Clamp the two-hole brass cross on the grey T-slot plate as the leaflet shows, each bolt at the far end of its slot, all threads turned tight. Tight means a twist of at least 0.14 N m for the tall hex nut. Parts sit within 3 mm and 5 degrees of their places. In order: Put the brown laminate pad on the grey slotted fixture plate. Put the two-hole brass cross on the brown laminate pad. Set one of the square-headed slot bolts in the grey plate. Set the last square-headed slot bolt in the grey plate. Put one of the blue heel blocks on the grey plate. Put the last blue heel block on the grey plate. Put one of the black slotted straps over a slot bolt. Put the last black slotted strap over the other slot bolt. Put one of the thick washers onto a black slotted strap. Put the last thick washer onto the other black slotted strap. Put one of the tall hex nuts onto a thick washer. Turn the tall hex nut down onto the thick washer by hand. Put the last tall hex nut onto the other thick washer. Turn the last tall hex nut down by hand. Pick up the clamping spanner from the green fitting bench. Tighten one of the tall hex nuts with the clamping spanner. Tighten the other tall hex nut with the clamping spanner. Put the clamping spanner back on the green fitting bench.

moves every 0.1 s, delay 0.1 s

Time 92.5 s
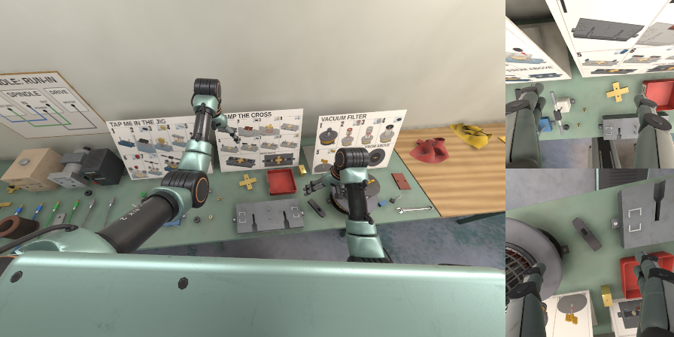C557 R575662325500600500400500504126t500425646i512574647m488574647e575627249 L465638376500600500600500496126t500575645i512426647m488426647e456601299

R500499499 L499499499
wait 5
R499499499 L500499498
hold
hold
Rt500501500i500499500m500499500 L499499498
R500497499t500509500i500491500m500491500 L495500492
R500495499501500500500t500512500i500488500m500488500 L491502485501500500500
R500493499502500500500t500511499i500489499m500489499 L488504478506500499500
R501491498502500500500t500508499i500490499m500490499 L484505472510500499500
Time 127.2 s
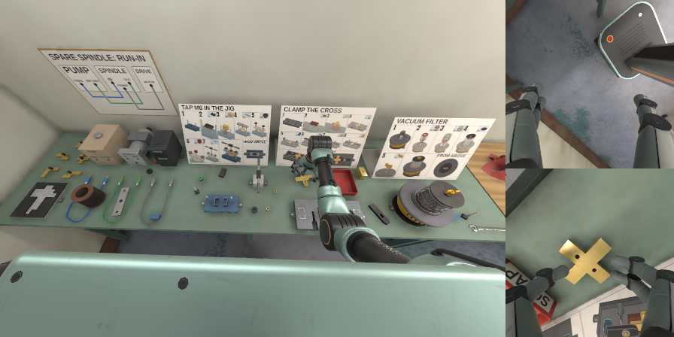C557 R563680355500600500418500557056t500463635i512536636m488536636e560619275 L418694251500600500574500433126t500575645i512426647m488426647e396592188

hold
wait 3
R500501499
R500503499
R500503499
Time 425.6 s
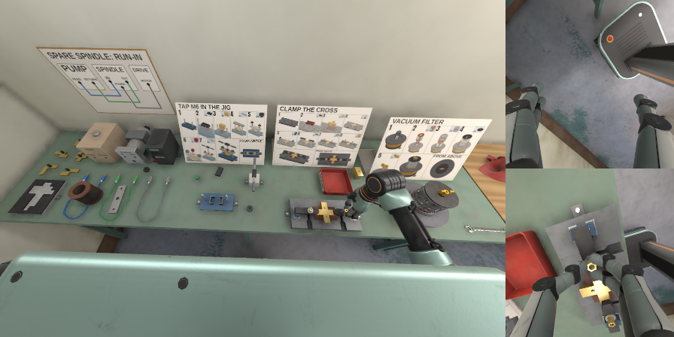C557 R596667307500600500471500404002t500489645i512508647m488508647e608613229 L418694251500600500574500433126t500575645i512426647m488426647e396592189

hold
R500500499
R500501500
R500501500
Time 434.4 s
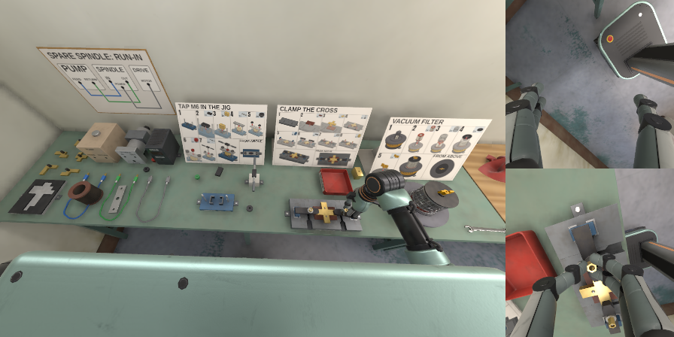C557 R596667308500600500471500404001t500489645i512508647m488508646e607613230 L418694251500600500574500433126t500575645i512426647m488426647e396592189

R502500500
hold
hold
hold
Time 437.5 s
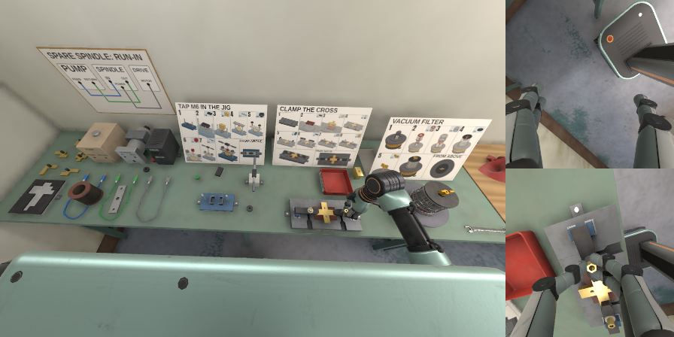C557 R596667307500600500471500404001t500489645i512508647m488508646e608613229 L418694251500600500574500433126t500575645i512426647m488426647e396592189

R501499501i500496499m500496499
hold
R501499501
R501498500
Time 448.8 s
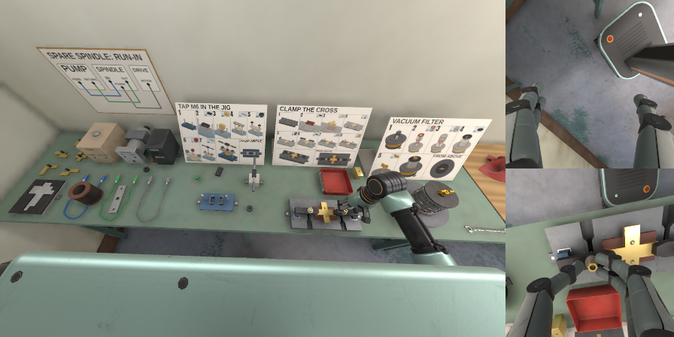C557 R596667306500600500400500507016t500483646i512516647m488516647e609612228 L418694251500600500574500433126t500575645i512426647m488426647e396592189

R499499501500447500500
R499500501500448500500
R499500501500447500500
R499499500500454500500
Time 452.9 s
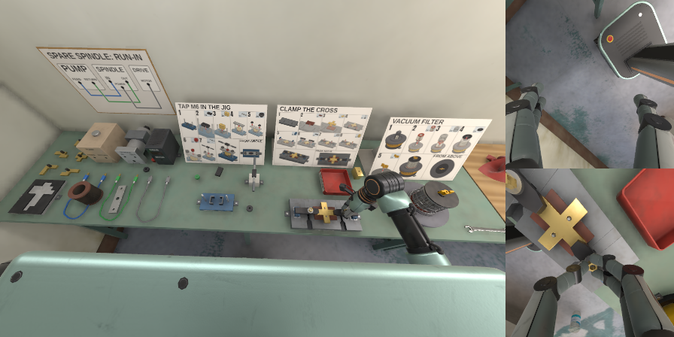C557 R595667306501600500574500567001t500491645i512508646m488509647e607613228 L418694251500600500574500433126t500575645i512426647m488426647e396592189

R500499501500553500500
R500499501500554500500
R500499501500553500500
R500499500500553500500
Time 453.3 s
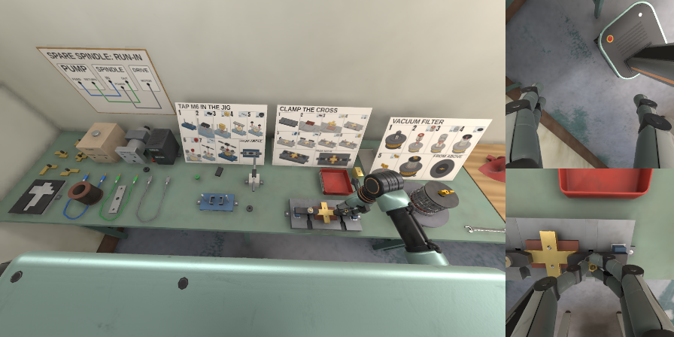C557 R594667307500600499600500492001t500491645i512508646m488509647e607614229 L418694251500600500574500433126t500575645i512426647m488426647e396592189

R501499500500546500500
R501499500500533500500
R500499500500520499500
R500499499500509499500
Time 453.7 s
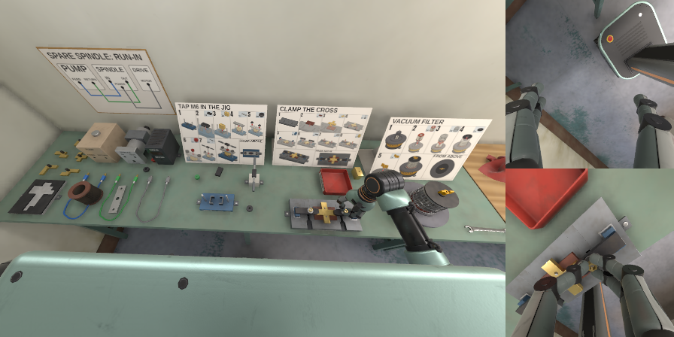C557 R595667307499600499573500432001t500491645i512508646m488509647e607614229 L418694251500600500574500433126t500575645i512426647m488426647e396592188

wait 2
Rt500507497i500495498m500494497
Rt500502499i500499499m500498499
Rt500499500i500501500m500501500
Rt500498500i500502500m500502500
R500499500t500497500i500504500m500504500
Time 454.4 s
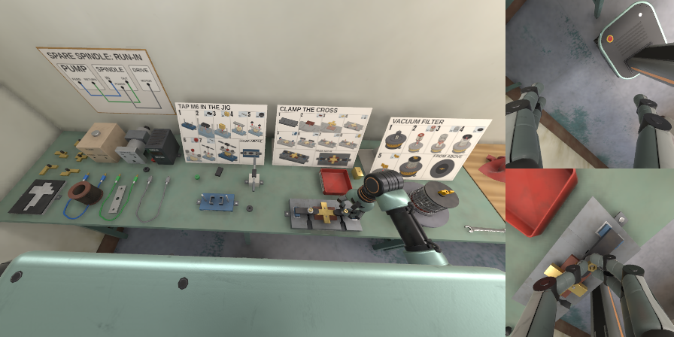C557 R595667307500600499568499427003t500489646i512509646m488510647e606614229 L418694251500600500574500433126t500575645i512426647m488426647e396592188

Rt500496500i500505500m500505500
Rt500495500i500507500m500506500
Ri500504500m500503500
hold
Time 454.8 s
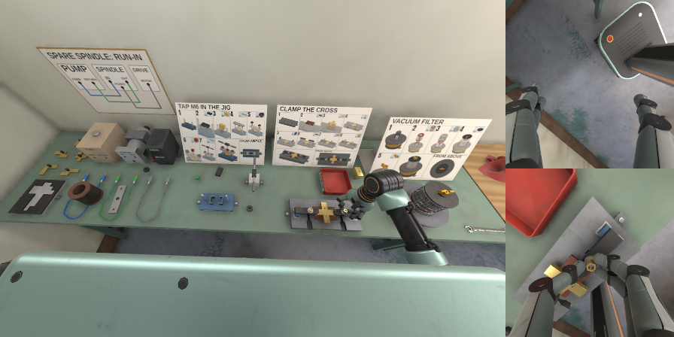C557 R595667307500600499568499427014t500484646i512515646m488516647e606614229 L418694251500600500574500433126t500575645i512426647m488426647e396592189

hold
R500499499501497500500
R500499499501489500500
R500499499500478500500
R499499499499463500500
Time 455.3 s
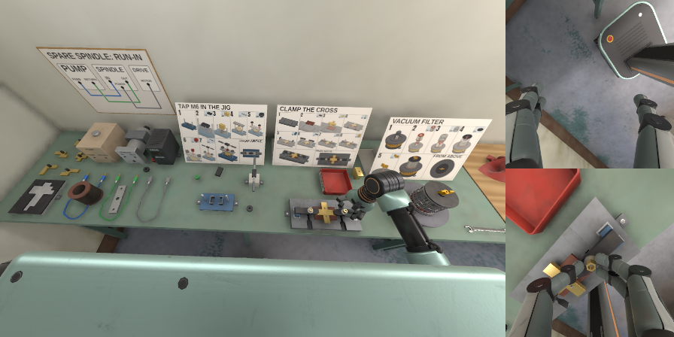C557 R595667307500600500573500432016t500483646i512516646m488516647e607613229 L418694251500600500574500433126t500575645i512426647m488426647e396592189

R499500499500451500500
R500500499500448500500
R500499498500447500500
R500499498500447500500
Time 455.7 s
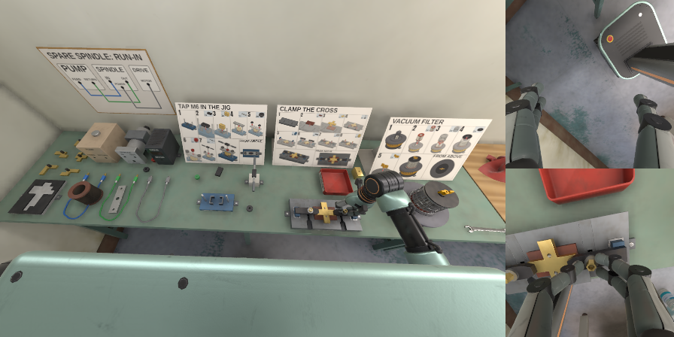C557 R594667307500600500600500492016t500483646i512516646m488516647e607614229 L418694251500600500574500433126t500575645i512426647m488426647e396592188

R500499498500446500500
R501500498500447500500
R501500498500447500500
R501499499500447500500
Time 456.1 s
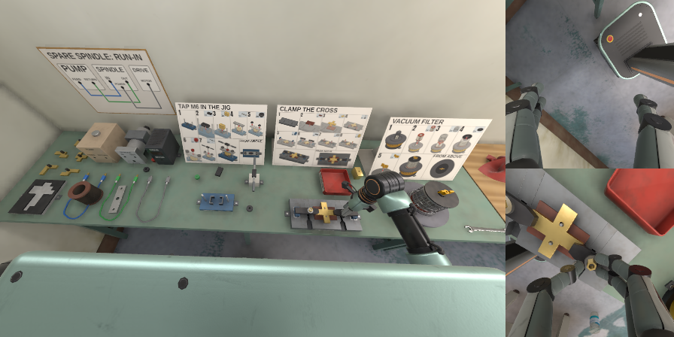C557 R595667306500600500574500567016t500483646i512516646m488516647e608613228 L418694251500600500574500433126t500575645i512426647m488426647e396592189

R501499499500447500500
R501500500500447500500
R501500500500447500500
R501499500500446500500
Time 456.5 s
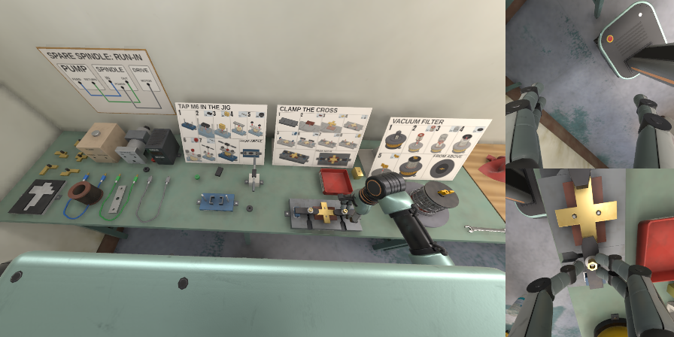C557 R595667306500600500503500600016t500483646i512516646m488516647e608612227 L418694251500600500574500433126t500575645i512426647m488426647e396592189

R501499500500447500500
R501499500500448500500
R501499501500447500500
R501500501500447500500
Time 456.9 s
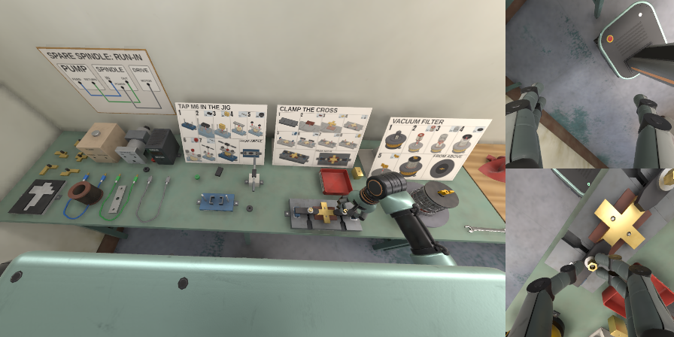C557 R596667306500600501429500571016t500483646i512516646m488516647e609611228 L418694251500600500574500433126t500575645i512426647m488426647e396592189

R500500501500447500500
R500499501500447499500
R500499501500447499500
R499499501500447500500
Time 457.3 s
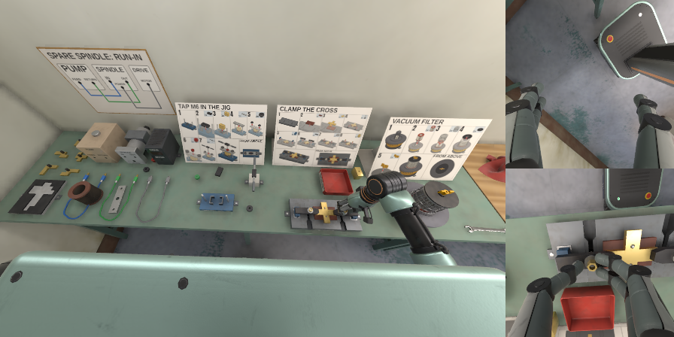C557 R596667306500600500400500497016t500483646i512516646m488516647e609612228 L418694251500600500574500433126t500575645i512426647m488426647e396592189

R499500501500447500500
R499500501500446500500
R499499500500449500500
R499499500500460500500
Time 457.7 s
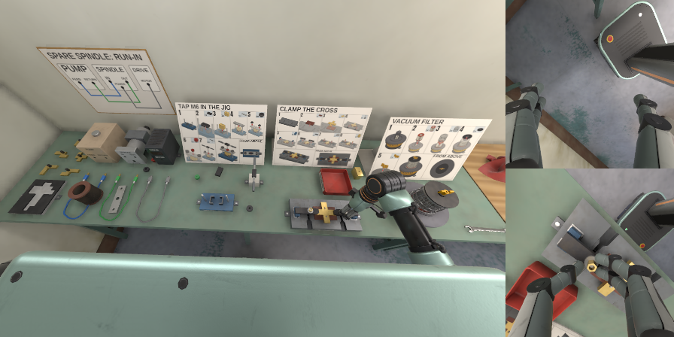C557 R596667307500600500433500426016t500483646i512516646m488516647e608613229 L418694251500600500574500433126t500575645i512426647m488426647e396592189

R499499500500473500500
R499499500500486500500
hold
R500500500
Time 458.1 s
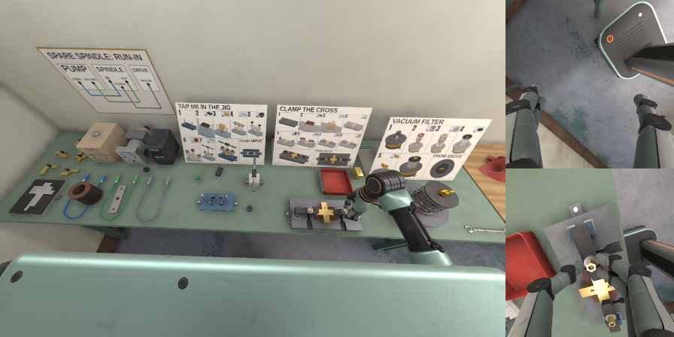C557 R595667307500600500470500404016t500483646i512516646m488516647e608613229 L418694251500600500574500433126t500575645i512426647m488426647e396592189

hold
Rt500506500i500496500m500495500
hold
Rt500506500i500496500m500495500
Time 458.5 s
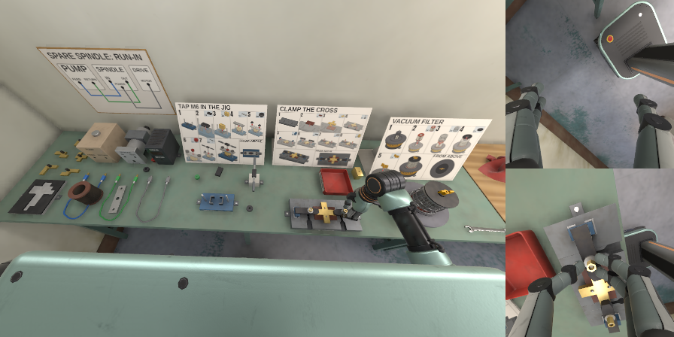C557 R595667307500600500471500404011t500486646i512514646m488514647e608613229 L418694251500600500574500433126t500575645i512426647m488426647e396592189

Rt500506500i500496500m500495500
Rt500506500i500496501m500494500
Rt500501499i500495500m500500499
Rt500500499i500494500m500500499
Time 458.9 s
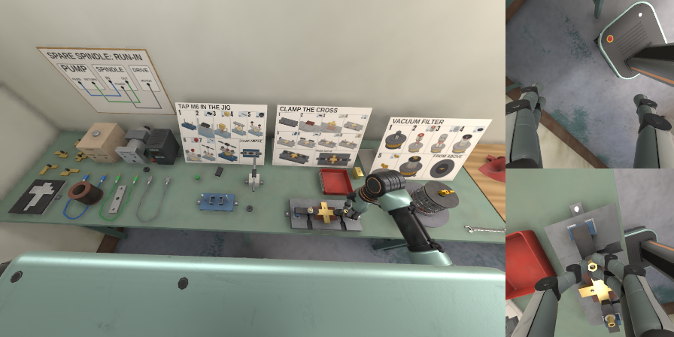C557 R595667307500600500471500404003t500490647i512511647m488510648e608613229 L418694251500600500574500433126t500575645i512426647m488426647e396592189

Rt500505498i500498499m500496499
Rt500510497i500497498m500493498
Rt500511496i500496498m500492498
R500499500500502500500i500495497m500492497
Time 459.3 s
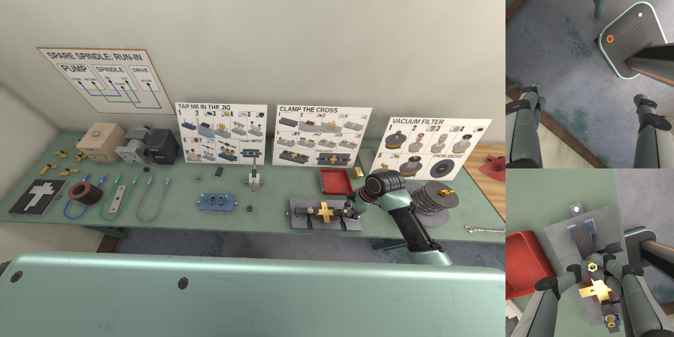C557 R595667307500600500471500404002t500491646i512509647m488510647e608613229 L418694251500600500574500433126t500575645i512426647m488426647e396592189

R500499499500511500500i500494497
R501499499500523500500
R501499499500537500500m500492497
R501499499500548500500
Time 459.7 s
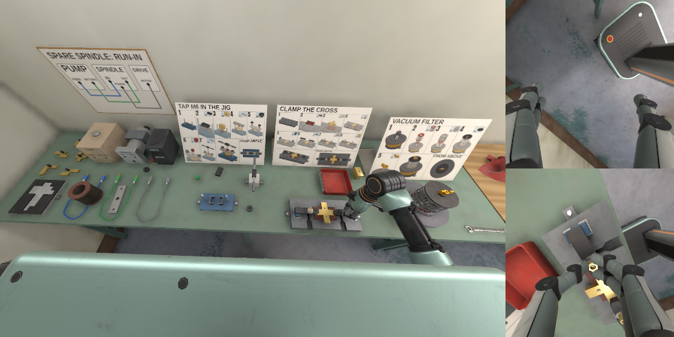C557 R596667307500600500448500415001t500491646i512509647m488510647e608613229 L418694251500600500574500433126t500575645i512426647m488426647e396592188

R500499499500553500500
R500499499500554500500t500510496i500494498m500491497
R500499498500554500500t500511495i500493497m500490496
R500499498500552500500
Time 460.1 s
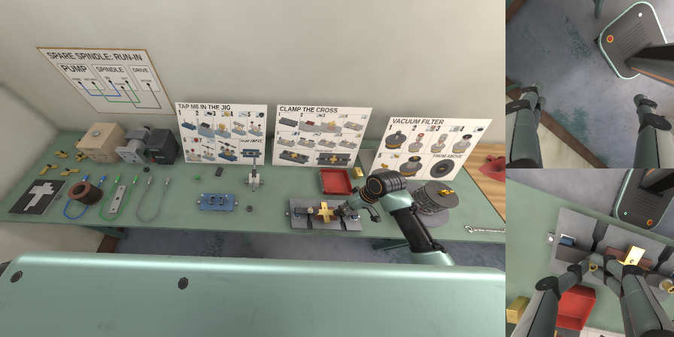C557 R596667307500600500403500477001t500492646i512509647m488510647e609612229 L418694251500600500574500433126t500575645i512426647m488426647e396592189

R500499498500553500500t500511495
R500499499500554500500
R499499499500555500500
R498499499500553500500
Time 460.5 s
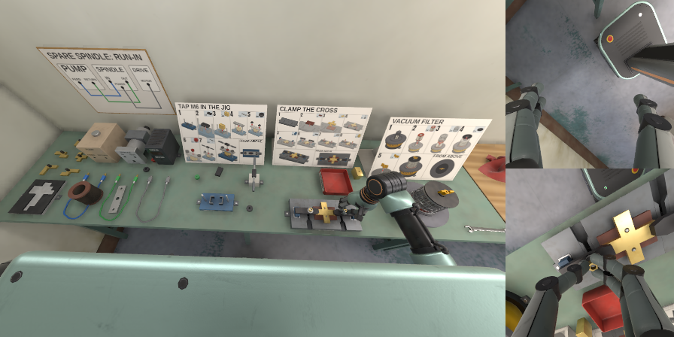C557 R596667306500600500417500555000t500492646i512509646m488510647e609612228 L418694251500600500574500433126t500575645i512426647m488426647e396592189

R498499499500553500500
R499499499500554500500
R499499500500553500500
R498499500500554500500
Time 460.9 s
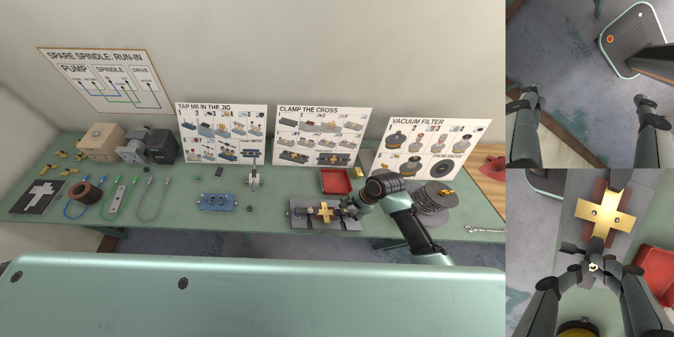C557 R595667306500600500482500598000t500492646i512509646m488510647e609612228 L418694251500600500574500433126t500575645i512426647m488426647e396592189

R499499500500553500500
R499499501500554500500
R499499501500554500500
R499499501500554500500
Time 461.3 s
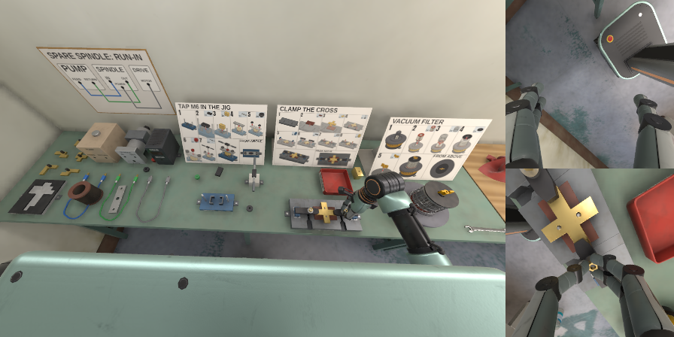C557 R595667306500600500559500581000t500492646i512509646m488509647e608613228 L418694251500600500574500433126t500575645i512426647m488426647e396592189

R500499501500554500500
R500499501500553500500
R500499501500554500500
R501499501500554500500
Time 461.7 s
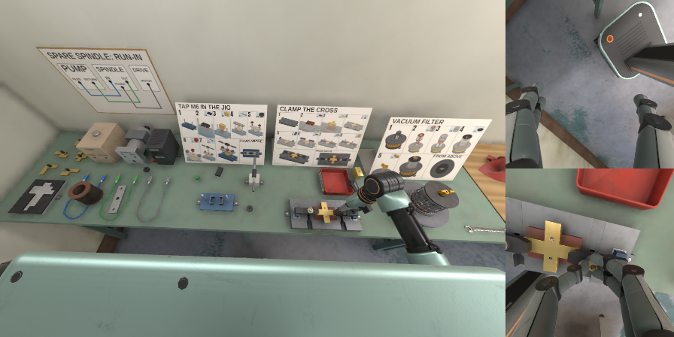C557 R594667307500600500599500512000t500492646i512509646m488509647e607614228 L418694251500600500574500433126t500575645i512426647m488426647e396592189

R501499501500554500500
R501498501500550500500
R501498500500540500500
R501499500500528500500
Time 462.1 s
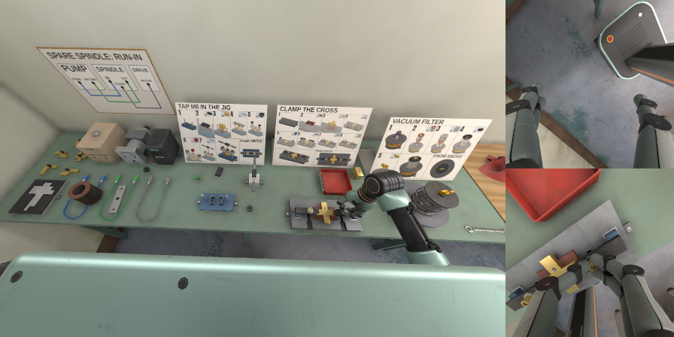C557 R595667307499600500580500441000t500492646i512509646m488509647e607614229 L418694251500600500574500433126t500575645i512426647m488426647e396592188

R500499499500514499500
hold
R500498499500500500500
hold
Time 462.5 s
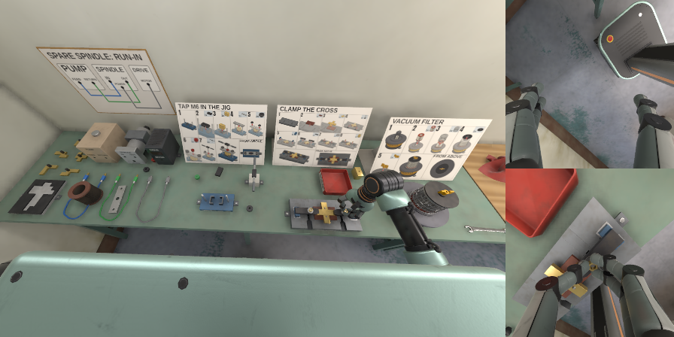C557 R595667307500600500568500427000t500492646i512509646m488509647e607614229 L418694251500600500574500433126t500575645i512426647m488426647e396592188

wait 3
Rt500505498i500497499m500495498
Rt500499500i500501500m500501500
Rt500498500i500502500m500502500
Rt500498500i500503500m500503500
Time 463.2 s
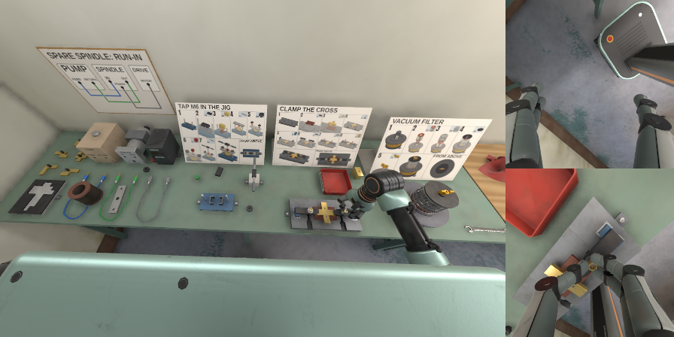C557 R595667307500600500568500427003t500490647i512510647m488511647e607614229 L418694251500600500574500433126t500575645i512426647m488426647e396592188

Rt500497500i500504500m500504500
Rt500492499i500507499m500507499
Rt500494499i500506500m500505499
Ri500502500m500502499
